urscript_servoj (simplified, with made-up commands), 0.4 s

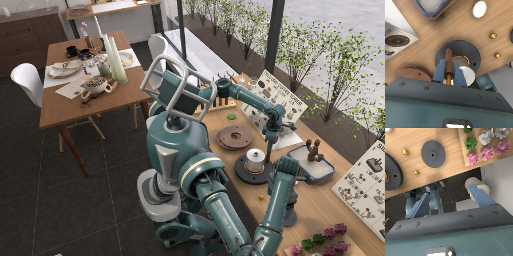R joints 100 95 -74 133 -72 109 48, 268 -370 216, 0 0 -100, -12 -99 0, 97. L joints 99 2 -94 75 -81 89 26, 466 -61 146, 0 0 -100, -73 -68 0, 19. Torso joints 278. Base. Camera -167 -745 1053, 25 71 -66, 92 -38 -7
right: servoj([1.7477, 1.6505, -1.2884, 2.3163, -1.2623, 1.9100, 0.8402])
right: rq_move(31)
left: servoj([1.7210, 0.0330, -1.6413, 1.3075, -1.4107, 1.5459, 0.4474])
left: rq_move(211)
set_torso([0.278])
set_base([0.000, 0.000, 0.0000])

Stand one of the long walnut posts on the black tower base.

left: servoj([1.7058, 0.0344, -1.6521, 1.3132, -1.4228, 1.5293, 0.4507])
left: rq_move(234)
set_base([0.000, 0.000, 0.0004])
